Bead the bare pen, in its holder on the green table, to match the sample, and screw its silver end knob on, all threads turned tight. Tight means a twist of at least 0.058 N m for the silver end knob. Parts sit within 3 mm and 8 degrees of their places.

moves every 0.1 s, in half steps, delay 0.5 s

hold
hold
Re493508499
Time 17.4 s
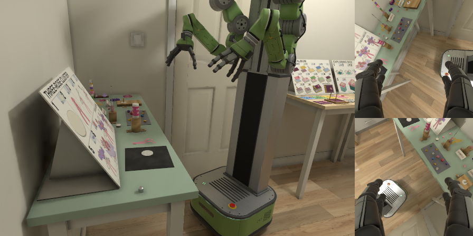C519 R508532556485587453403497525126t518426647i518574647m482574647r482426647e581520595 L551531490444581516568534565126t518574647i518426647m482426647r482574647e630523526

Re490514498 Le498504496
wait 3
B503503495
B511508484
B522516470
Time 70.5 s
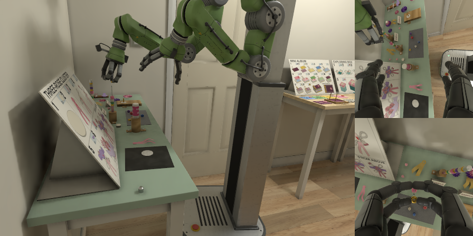C519 R427549495471594482447500585000t518492630i518504630m482512630r482487630e511516539 L486532471460582541591534523126t518574647i518426647m482426647r482574647e574522464

R501528502
R501538502
R503544501
R501532502
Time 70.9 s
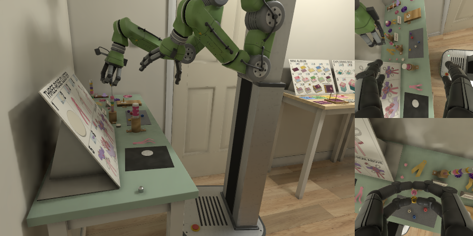C519 R427552495471594482447500585000t518492630i518504630m482512630r482487630e511517539 L487532471460582541591534523126t518574647i518426647m482426647r482574647e574522464

R503516501
R503504501
hold
hold
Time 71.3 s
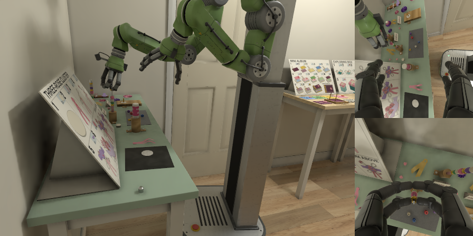C519 R427558495471594482447500585000t518492630i518504630m482512630r482487630e512518539 L487532471460582541591534523126t518574647i518426647m482426647r482574647e574522464

hold
hold
hold
Rt500501500
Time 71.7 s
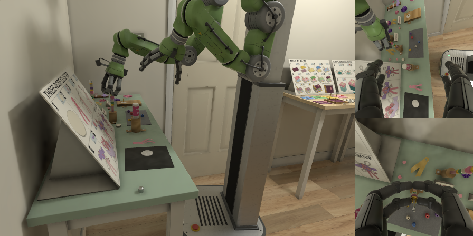C519 R427563495471594482447500585000t518492630i518504630m482512630r482487630e513519540 L487532471460582541591534523126t518574647i518426647m482426647r482574647e574522464

R501500502t500499500i500500499m500498499r500501499
Rt500494500i500507500m500502500r500498500
Rt500489500i500514500m500506500r500495500
Rt500490500i500515500m500506500r500494500
Rm500505500
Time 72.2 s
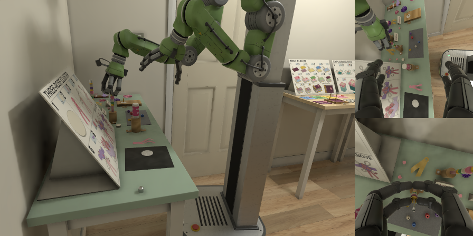C519 R427563495471594482447500585000t518492630i518504630m482512630r482487630e513519540 L487532471460582541591534523126t518574647i518426647m482426647r482574647e574522464

Ri500505500
hold
hold
R503490501t500501500i500499500
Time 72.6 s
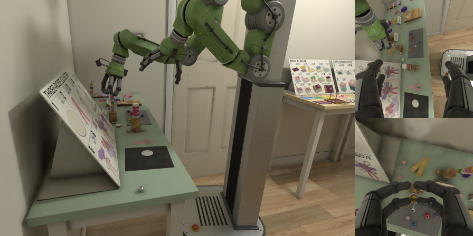C519 R426563495471594482447500585008t518486630i518510630m482514630r482485630e513519540 L487532471460582541591534523126t518574647i518426647m482426647r482574647e574522464

R503476501
R503450501
R500424500
R505420518500504500500
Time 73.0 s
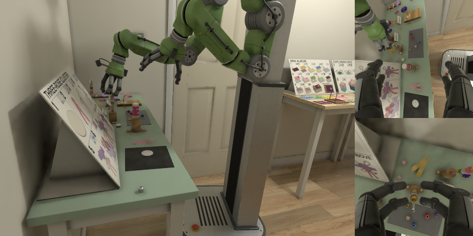C519 R426563495471594482447500585024t518480630i518520630m482519630r482481630e513519540 L487532471460582541591534523126t518574647i518426647m482426647r482574647e574522464

R513434543500512500500e501494511
R518474560502522499500e518510522
R519522567502530499500e535522527
R518558565501534502500e545528530
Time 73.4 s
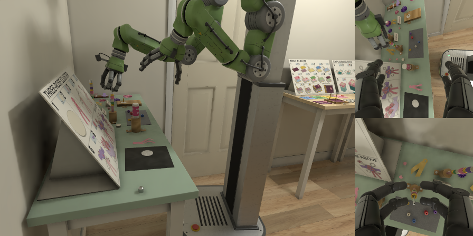C519 R427556495471594482447500585023t518481630i518519630m482519630r482481630e512518539 L487532471460582541591534523126t518574647i518426647m482426647r482574647e574522464

R517578559501534502500e548532527 Le499500498
R517584554501532502500
R515584551500532504500
R515584551499532507500
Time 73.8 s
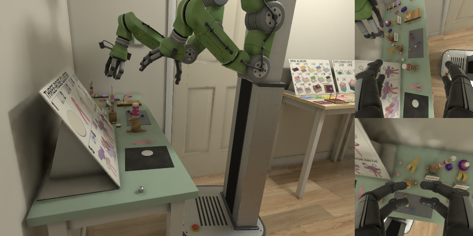C519 R429546504469594486458500591023t518481630i518519630m482519630r482481630e513517541 L487532471460581542591534523126t518574647i518426647m482426647r482574647e574523463

R518584552499532507500
R518576547499528507500
R514564540498524505500
R510544527500516504500
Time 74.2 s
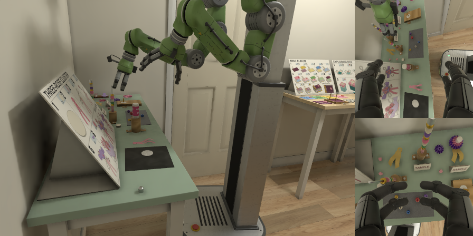C519 R433563517465594494482500598023t518481630i518519630m482519630r482481630e523523547 L486532471460582541591534522126t518574647i518426647m482426647r482574647e573523463

R507524512502508504500
R505508504501504502500
R504502503
hold
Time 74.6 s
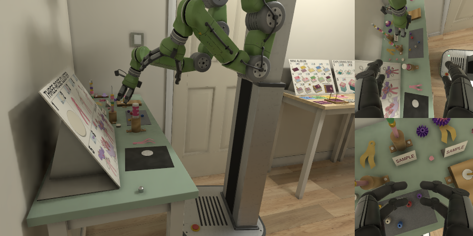C519 R436580528461592501504500600023t518481630i518519630m482519630r482481630e532528551 L487532471460582541591534523126t518574647i518426647m482426647r482574647e574523463

hold
R502500499e500488500 Le508488503
R503510501
R503522501
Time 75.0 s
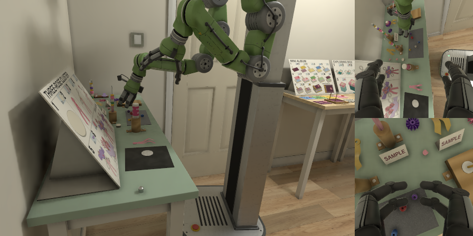C519 R437585531460591504510500599023t518481630i518519630m482519630r482481630e535529552 L487532471460582541591534523126t518574647i518426647m482426647r482574647e574523463

R503530501500502500500
R500528500
R500522500
R501512502
hold
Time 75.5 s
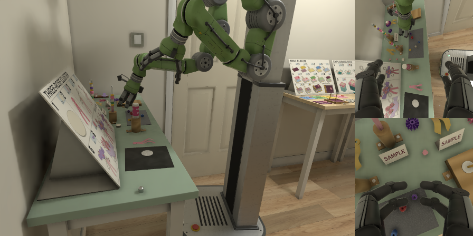C519 R437586531460591504511500599023t518481630i518519630m482519630r482481630e535527552 L486531471460582541591534522126t518574647i518426647m482426647r482574647e574521464

Rr500500501
Rm500500501
hold
R503502501t500502501i500498501m500498501r500502501
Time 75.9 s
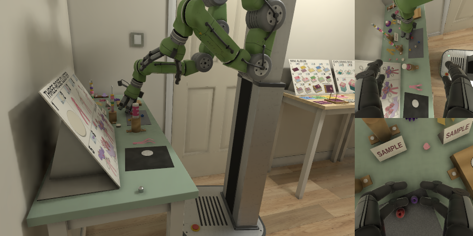C519 R437592531460591505511500599023t518481630i518519630m482519630r482481630e535528552 L487532471460582541591534523126t518574647i518426647m482426647r482574647e575521464

Rt500505500i500496500m500495500r500505500
Ri500495500
Rt500504500i500495500m500495500r500505500
Rt500503500i500495500m500496500r500504500
Rt500503500i500495500m500496500r500504500
Rt500503500i500495500m500501500r500499500
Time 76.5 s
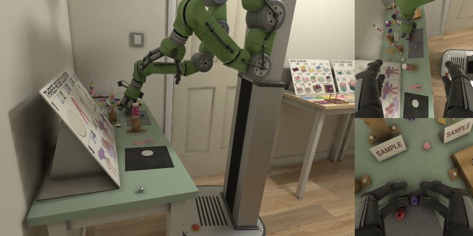C519 R437593531460591505511500599021t518482631i518518631m482518630r482481630e535528552 L487532471460582541591534523126t518574647i518426647m482426647r482574647e575521464

Rt500503500i500495500
Rt500504500i500495500m500501500r500499500
Rt500504500i500495500
Rt500504500m500501501r500499501
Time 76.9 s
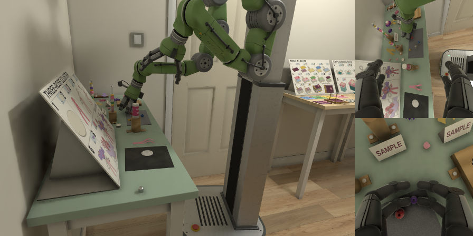C519 R437593531460591505511500599010t518487631i518513630m482513630r482486630e535528552 L487532471460582541591534523126t518574647i518426647m482426647r482574647e575521464

Rt500504500
Rt500500499i500498499m500499500r500501500
Rt500500498i500496497m500498499r500502499
R500498500
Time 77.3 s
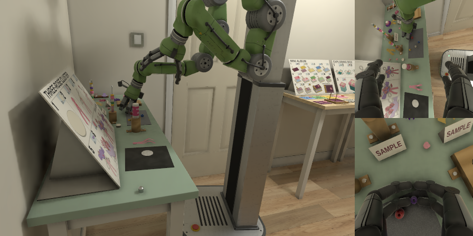C519 R437593531460591505511500599000t518491631i518507631m482514630r482486630e535528552 L487532471460582541591534523126t518574647i518426647m482426647r482574647e575521464

R500486500t500502499i500496498m500497500r500503500
R502472499m500497500r500503500
R501458493500494500500
R497444486500488500500
R493426474499482498500
R492414463501476497500
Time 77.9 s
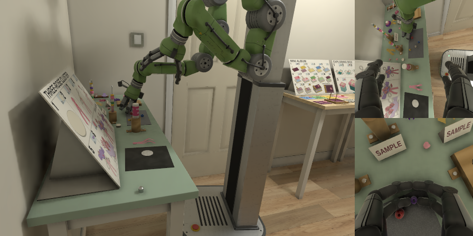C519 R437593531460592505511500599000t518492630i518505630m482513629r482486629e535528552 L487532471460582541591534523126t518574647i518426647m482426647r482574647e575521464

R490408460501472497500
R489406458499472498500
R488408452499472498500
R487414446499470498500
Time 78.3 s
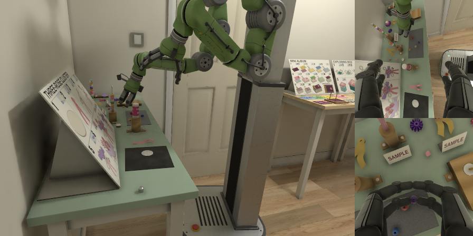C519 R436582529460591502505500600000t518492631i518505630m482513630r482487630e535527552 L487532471460582541591534523126t518574647i518426647m482426647r482574647e574521464

R485428433500468500500
R482444423498468501500
R483466425498472501500
R486480435498478501500
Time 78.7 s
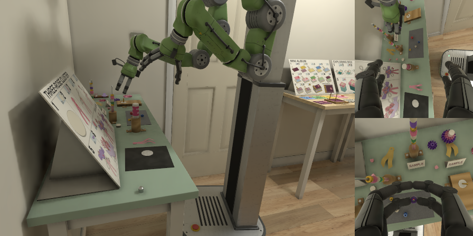C519 R434562520461592494485500599000t518492631i518505630m482513630r482487630e530524550 L487532471460582541591534523126t518574647i518426647m482426647r482574647e575521464

R491492457498486501500t500501499
R496496480
hold
R503498501i500498499
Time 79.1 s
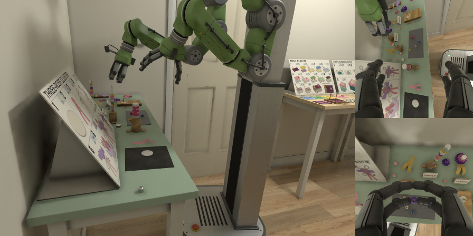C519 R430549504463592485463500593000t518492631i518505630m482513630r482487630e520519544 L487532471460582541591534523126t518574647i518426647m482426647r482574647e575521464

hold
hold
R496508497
R491516496
